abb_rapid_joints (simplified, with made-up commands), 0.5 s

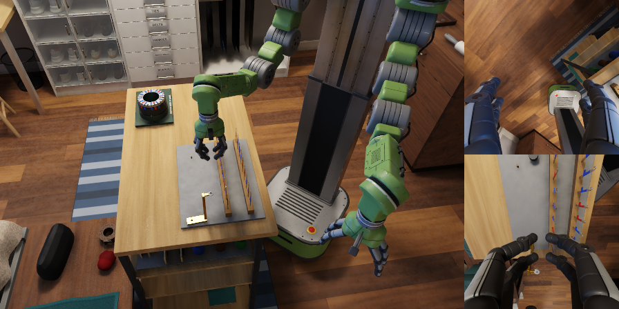R joints 0 8 52 56 120 152 -15, 563 -177 1034, 4 4 -100, -69 73 0, 12, tips 18 -13 146, 18 14 146, -18 14 146, -18 -14 146. L joints 14 47 28 33 128 137 -156, 655 347 1077, 0 0 -100, 0 -100 0, 126, tips 18 74 147, 18 -74 147, -18 -74 147, -18 74 147. Torso joints 811. Base. Camera 1185 342 1908, -55 -39 -74, -57 82 0
T_ROB_R: MoveAbsJ [-0.2,7.9,52.2,56.4,119.7,151.9,-15.3], v10, fine, tool0;
T_ROB_R: g_MoveTo 11.5;
T_ROB_R: Set_thumb [18.4,-13.5,146.0];
T_ROB_R: Set_index [18.4,14.1,145.9];
T_ROB_R: Set_middle [-18.4,14.1,145.9];
T_ROB_R: Set_ring [-18.4,-13.7,146.1];
T_ROB_L: MoveAbsJ [13.7,46.5,27.8,33.2,127.6,137.3,-155.8], v10, fine, tool0;
T_ROB_L: g_MoveTo 126.1;
T_ROB_L: Set_thumb [18.4,74.0,146.6];
T_ROB_L: Set_index [18.4,-74.1,146.5];
T_ROB_L: Set_middle [-18.4,-74.1,146.5];
T_ROB_L: Set_ring [-18.4,74.1,146.5];
Set_torso [810.8];
Set_base [0.0,0.0,0.0];

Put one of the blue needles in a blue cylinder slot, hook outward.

T_ROB_R: MoveAbsJ [-8.2,22.5,35.4,56.7,130.0,140.6,1.8], v200, fine, tool0;
T_ROB_R: g_MoveTo 13.6;
T_ROB_R: Set_thumb [18.4,-14.6,147.0];
T_ROB_R: Set_index [18.4,15.6,146.7];
T_ROB_R: Set_middle [-18.4,15.6,146.7];
T_ROB_R: Set_ring [-18.4,-14.9,146.9];
T_ROB_L: MoveAbsJ [13.7,46.5,27.9,33.2,127.5,137.4,-155.9], v10, fine, tool0;
Set_base [0.0,-0.1,0.0];
